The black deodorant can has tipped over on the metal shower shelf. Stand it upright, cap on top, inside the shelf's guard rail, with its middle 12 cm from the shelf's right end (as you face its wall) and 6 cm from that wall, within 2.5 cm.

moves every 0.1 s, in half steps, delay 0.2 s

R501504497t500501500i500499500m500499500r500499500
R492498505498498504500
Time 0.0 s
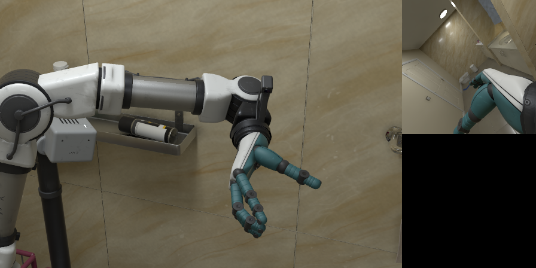C529 R533645453565527429425513435096t515488623i521606624m504606625r487607622e428628492

R475488520495492510500i500499500m500498500r500498500
R455480538493488519500r500499500
R443474552489484524500t500502501i500498501m500498500r500498500
R436472564487480527500i500499501r500499500
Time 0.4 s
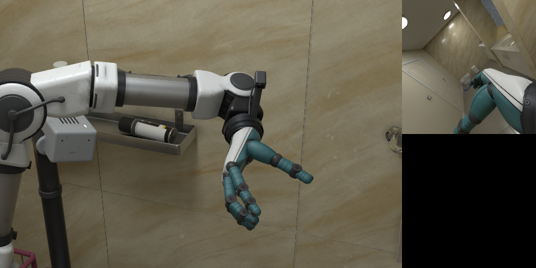C529 R528643458567529432427505431096t515489623i521604624m504605625r488605622e422626489

R437472568485480528500t500503501i500498501m500498500r500498500
R439474569485480528500
R442476572484478527500i500501500
R445480570484478527500t500503501i500501500r500498500
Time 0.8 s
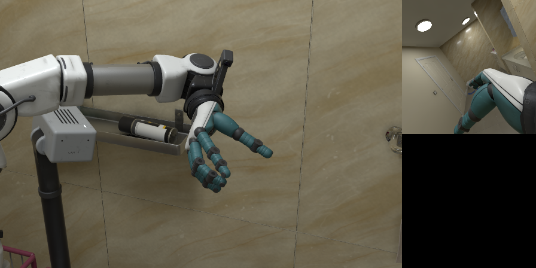C529 R514636473570536438439484422095t515492624i521602625m504603625r488603622e412623480

R446484572482476528500t500509502i500497501m500498500r500497500
R450486574481476526500t500502500i500499500m500499500
R453490575480476524500t500509501i500495501m500497500r500498500
R462494567483480522500t500497499i500499500m500497500
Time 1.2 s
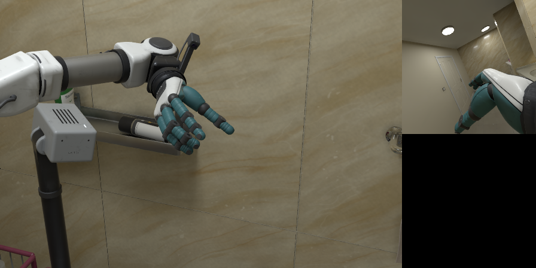C529 R503632489572542445458464417087t515498626i521600626m504601625r488600622e406622474

R473498550489484516500t500497499i500502499
R481502538491486513500
R482502535490488511500e490500518
R479502542489486512500t500501500m500498500r500498500e489500524
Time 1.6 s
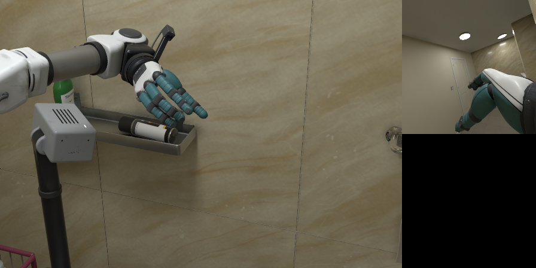C529 R496631501573547451475451416085t515496625i521595627m504598625r488599622e405622473

R473504559485482517500e488500526
R469506574482478521500t500506501i500506499r500497500e493502526
R470506569481478519500t500518501i500498500m500495500
R476506555486482516500t500500499i500503498m500499500r500499500
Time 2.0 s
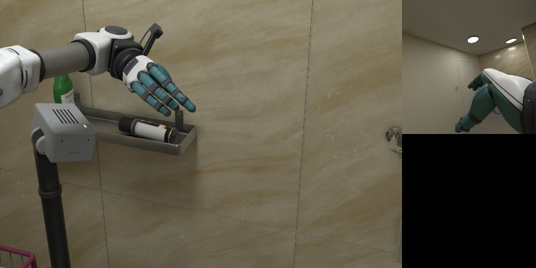C529 R491631510574549453486443419084t515498625i521596627m504597625r488597622e402622476

R483506541490486511500t500495499i500500499
R490508532491488508500i500501499
R489506528493490507500t500498500i500497500m500499500r500499500
R491506520494492506500m500499500
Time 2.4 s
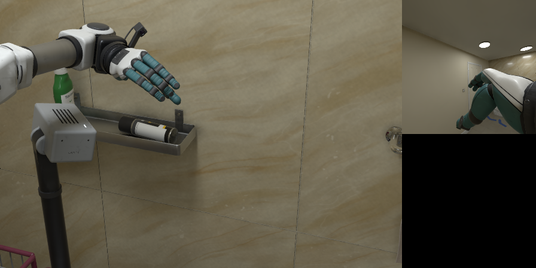C529 R487632521574552457501435424082t515499625i521597626m504595625r488596622e402622478

R494506513496494505500
R496506509498496504500e503502512
R495504508498496504500e496502517
R495504508497496502500e487502520
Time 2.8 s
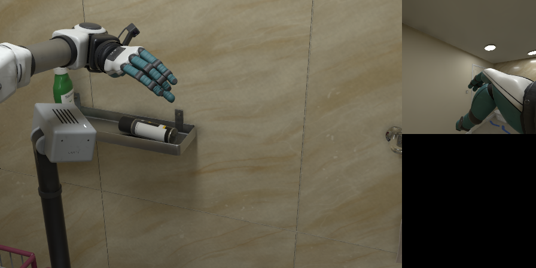C529 R485632525574553458507433426080t515499625i521594626m504595625r488595622e402622478

R495506518495494503500e482502528
R494508520493494504500e501502521
R495510522494494506500e504502521
R493510519494492506500e499502517
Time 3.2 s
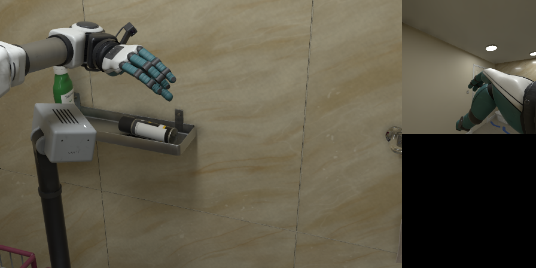C529 R485632527574553459508432427080t515499625i521594626m504595625r488595622e398623481

R495510510494492506500e480502520
R491508508496494505500e456504528
R492506510496494505500t500499500i500501500r500499500e450506534
R485512536489486509500t500505500i500499500m500498500e422514556
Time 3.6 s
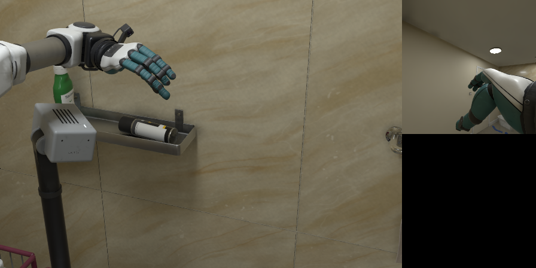C529 R484633532574554460514429431080t515499625i521594626m504595625r488595622e399623483

R477520564484478515500t500503500i500498500m500497500r500497500e400522575
R470526583480474517500t500509501i500496500m500497500r500498500e420524572
R472528586477472517500t500501500m500498500r500497500e450520555
R474532587477470517500t500504500i500499500
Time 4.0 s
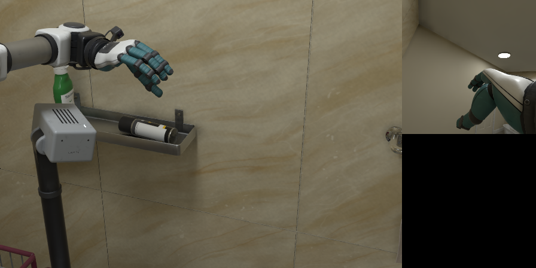C529 R479637545574557464529425441073t515503625i521592626m504592625r488593622e384626493

R474536587477470517500t500510500i500496501m500496500r500498500
R476538586477472517500t500501500i500499500m500498500
R476540586477472517500t500508500i500493500m500495500r500498500
R478542585476470515500t500495499i500500499m500499500
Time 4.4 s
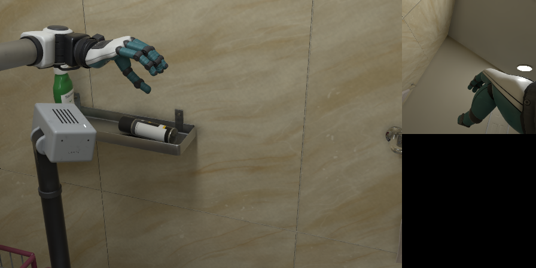C529 R474644564574560468548421462063t515511625i521589626m504589625r488591622e379629501

R478546585478470514500t500498499i500503499m500499500r500497500
R477550583478470514500t500495499i500501499
R480552581478470514500t500499500i500501500r500497500
R481552578477470512500t500505500i500497500m500498500
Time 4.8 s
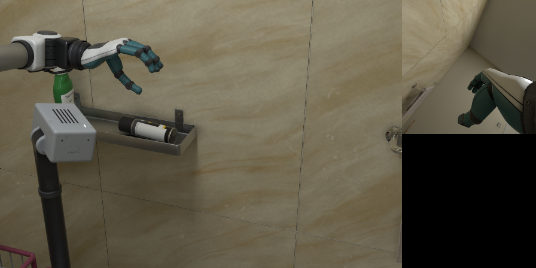C529 R469653583573562473561422487065t515508624i521589625m504587625r488588622e375632509

R480556581477470512500t500501500i500499500m499500500r500498500e496520543
R482556577477472512500t500506500i500496500m500499500
R483558574477470512500t499500500i500496500m500497500r500498500
R481562576476470510500t500506500m500498500
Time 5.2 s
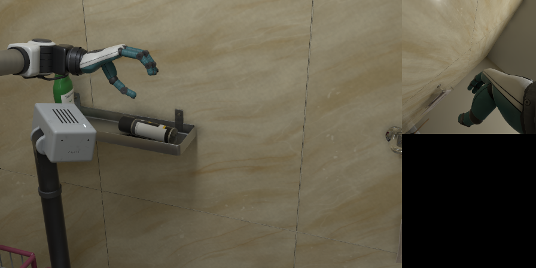C529 R465664600573564476568428514061t515510624i521586625m504587625r488586622e374636516

R484564572476470510500t500499500i500497500m500496500r500497500
R486566568476470510500t500505500i500497500m500499500e493528542
R487566565476470510500t500498500i500499500m500498500e483532544
R489566561476470508500e487532544
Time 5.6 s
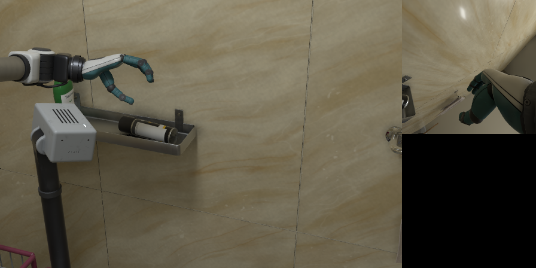C529 R461677616572566480568438541054t515513624i521582625m504583625r488583622e373640523

R491570560476470508500e492532543
R494570554476470508500e497530540
R493572552475470509500e506526539
R495568545476472508500e506526536
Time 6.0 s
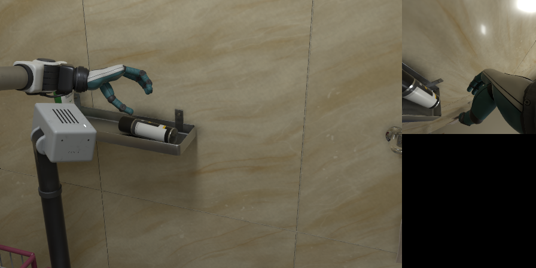C529 R459691629573567483560452564055t515512624i521582625m504582625r488582622e370646531

R498564539480474506500e509524532
R499554529482478505500e514518526
R502540518486484504500
R503524508
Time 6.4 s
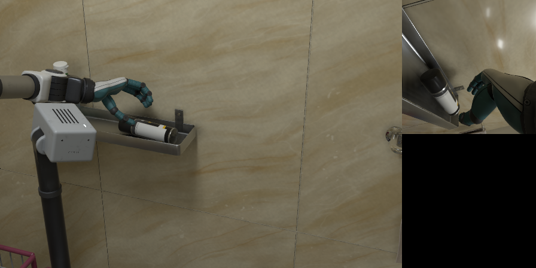C529 R458704639573567485548466581055t515512624i521582625m504582625r488582622e371651537

hold
hold
hold
hold
hold
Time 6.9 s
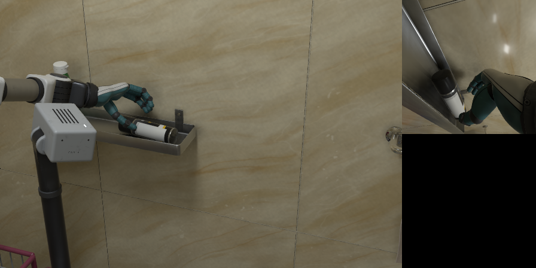C529 R458707640573567485546469583055t515512624i521582625m504582625r488582622e372652538

R501504494
R503504493
hold
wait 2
R510512501500498500500
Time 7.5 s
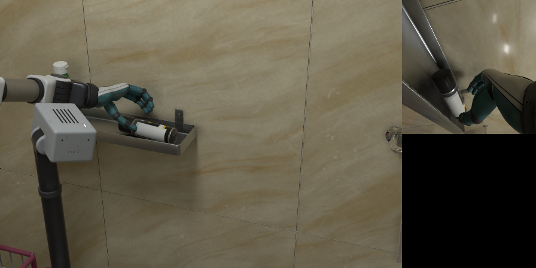C529 R458707640573567485546469583055t515512624i521582625m504582625r488582622e371652538

R520524506
R525536510
R522544512
R514544510
R509538506
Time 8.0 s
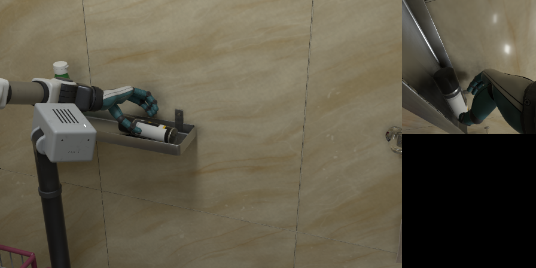C529 R462712642573567486545469584055t515512624i521582625m504582625r488582622e372656543

R504526502500498500500
R504518500
R503510498
hold
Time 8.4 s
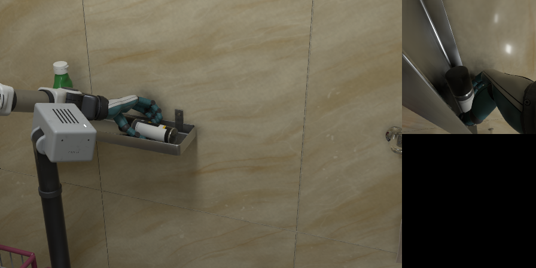C529 R463719644573567486545469584055t515512624i521582625m504582625r488582622e372659546

R501504497t501506500i500494500m500494500r500494500
Rt501503500i500498500m500499500
Rt502515498i500492499m500496499r500495500
Rt502528493i500485497m500492498r500496500
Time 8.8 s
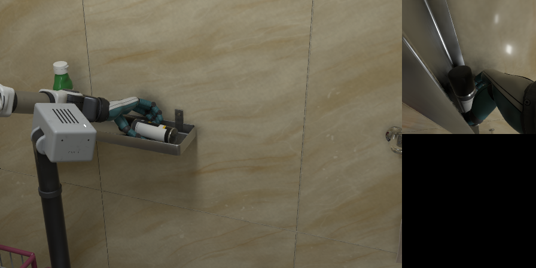C529 R464719644573567486544469584049t514514624i521579625m504579625r488579622e372659546

Rt503535489i500480496m500488497
Ri500480496
Rt502532489i499478495m501486497r500494499
Ri499477495
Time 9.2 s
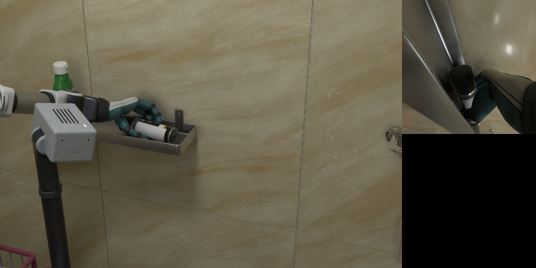C529 R464719644573567486544469584040t516522624i521576625m504578625r488574622e372659546

Ri499478495
Rt502531491i499480496m501488498
Rt501529491i499483496m500490498
R501498494t500525493i499485497m500491498r500498500
R500488493t500522494i500487497m500492498
R498474489t500520496i500488498m501493499
R494462487507502500500t499519496
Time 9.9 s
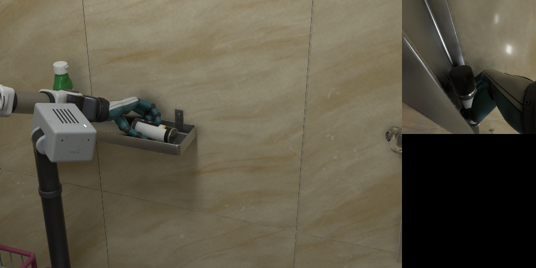C529 R464718644573567486544469584040t516520624i521575625m503577625r487572622e372659546

R492456484516506499500i499489498
R495458484527508497500
R499466487536510496500t500521495
R498476489538512497500t501523494i499488497m500493498
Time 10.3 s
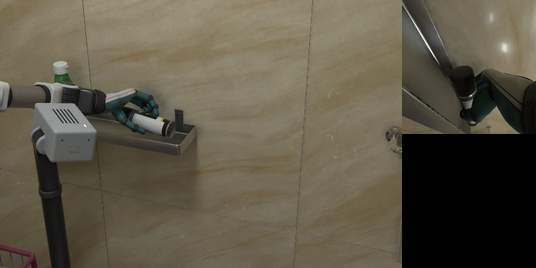C529 R462709642573568491547460579041t515520624i521575625m504577625r487572622e369656542

R498478489538512500500i499487497m500492498e458530508
R499482491539512502500t501524494e465530508
R500484493540512503500t501526493i500486497r500498500e473526510
R501486494538514504500t501527493m501492498e480524510
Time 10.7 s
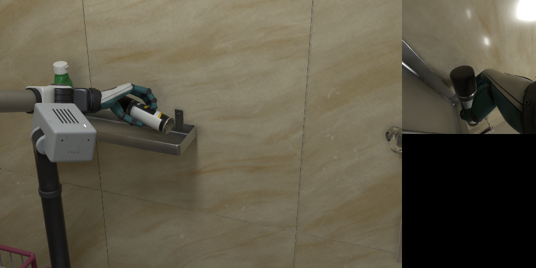C529 R461704641572569504553441561040t515520624i521575625m504576625r487572622e358662542

R500488496538514507500r501497499
R502492496536512508500t501526493i499486497
R502494496537512510500
R503494498536514513500t501525493m500492498r500498500
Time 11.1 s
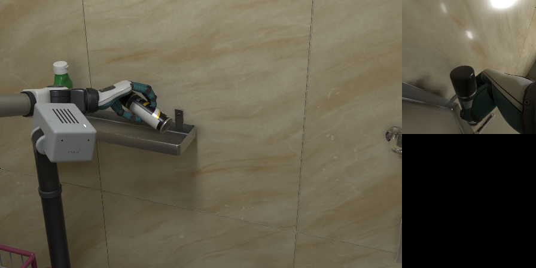C529 R461702641570570516561430538040t515520624i521574625m504576625r488572621e353667544

R502496499536514513500
R503498498535514514500
R502500499534512516500t500524494i499487498
R504498500533512519500
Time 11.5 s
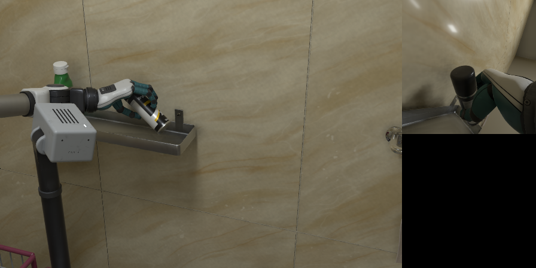C529 R461701642566570528570430513040t515520624i521575625m504576625r488572622e353669545

R504498500532514520500
R504500500532514520500e533476500
R505500497530514521500t501522494i500488497e538472497
R503502498529514524500t500521495m500493498e543468497
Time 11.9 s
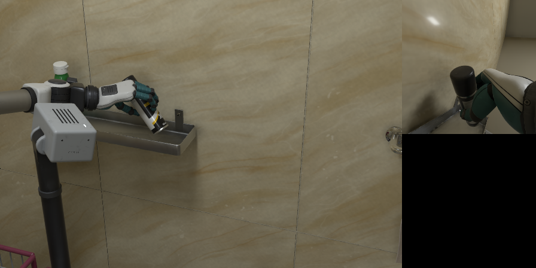C529 R462700643559571539579440490040t515520624i521575625m504577625r488572622e356666545

R504502500528514525500e551464494
R504500500526514526500t501523494i499488498
R503500498525514529500t501524494m501492498
R503502498524514530500
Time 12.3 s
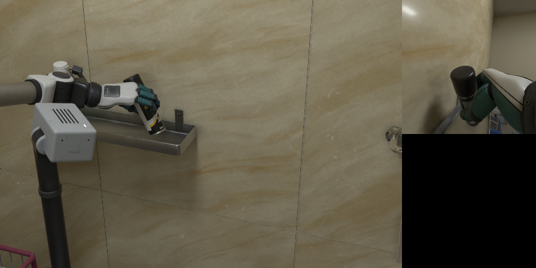C529 R462700644550572548586459471040t515520624i521574625m503576625r488572622e364659543

R505502497523514528500t501525493i500486497
R505500497521514529500
R502500496518512529500e547478496
R504502495514510522500e549480495
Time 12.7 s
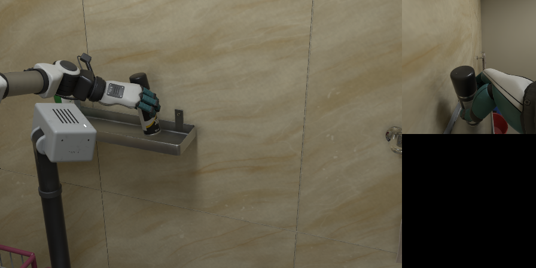C529 R462700645541573555589483457040t515520624i521575625m504577625r488572622e371655542

R502500496511508517500
R502502496505504511500
Rt501524494i499487497r501497499
hold
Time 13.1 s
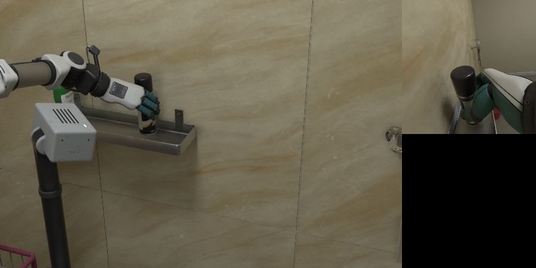C529 R462700645534573559587499451040t515520624i521575625m504577625r488572622e378651540

hold
R501510497t501523494r500498500
R502520499498500501500
R502524499
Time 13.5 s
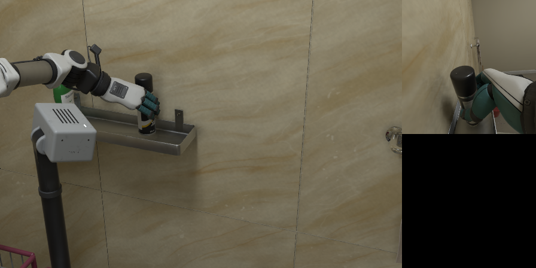C529 R462701645534574559587499451040t515520624i521575625m504577625r488572622e378651540

R503520498499500503500
R502514496
R502510496
R500506496
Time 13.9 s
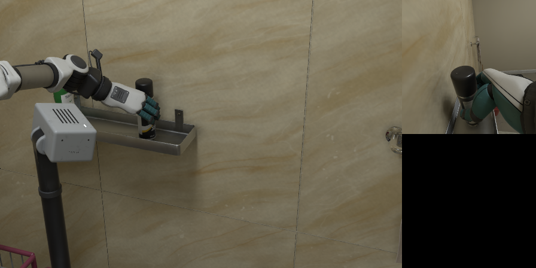C529 R462705645533575558587500451040t515520624i521575625m504577625r488572622e379652541

R500504496
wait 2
Rt501512498i499494499m500496499r500499500
Rt499500500i500499500m500499500r500499500
Rt500498500i500502500m500502500r500502500
Rt500496500i500504500m500504500r500505500
Rt500490500i500510500m500510500r500508500
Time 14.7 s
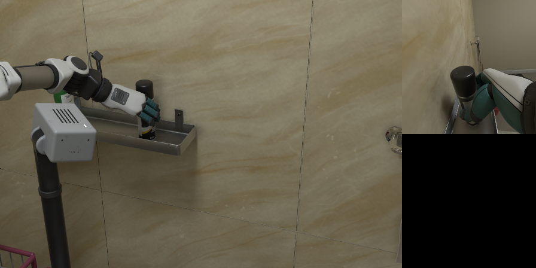C529 R462705645533575558587500451044t515518624i521576625m504578625r488572622e379652541

R502502496i500509500m500508500r500511500
Rt500494500i500504500m500503500
Rt500499500m500499500
R499500491t500493500i500507500m500506500r500509500
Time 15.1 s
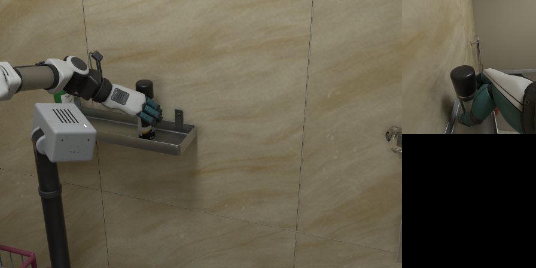C529 R462706645533575558587500451062t515509624i521585625m504586625r488584622e379652541

R495496484
R487486472t500490500i500510500m500510500r500510499
R482478460t500493500i500507500m500507500r500507499
R472468444t500490500i500509500m500509500r500509500
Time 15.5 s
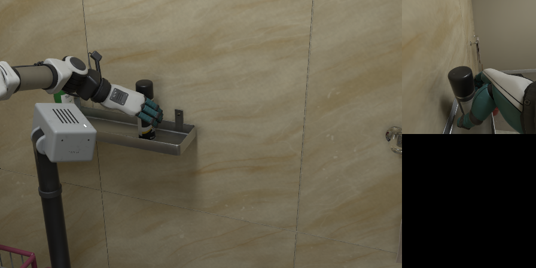C529 R461704643533575558587500451076t515502624i521593625m504593625r488593622e377650539

R468458430t500492500i500508500m500508500r500507500
R465452423t500492498i500506499m500509499r500508500
R468450423i500504499m500506500
R470452429t500497499m500503500
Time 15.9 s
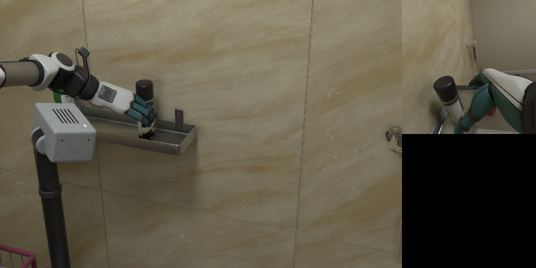C529 R454696630533575558587500451096t515491624i521603625m504603625r487603622e374641525

R475462442r500501500
R484476460
R494490480
hold
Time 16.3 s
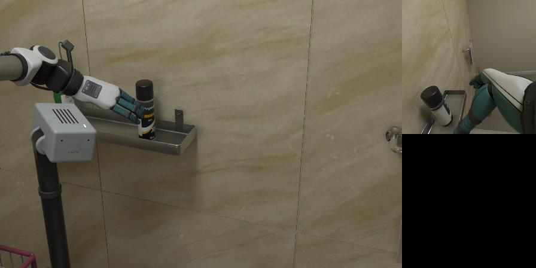C529 R449687618532575558587500451096t515488623i521606624m504607625r487607622e374633511

hold
hold
hold
hold
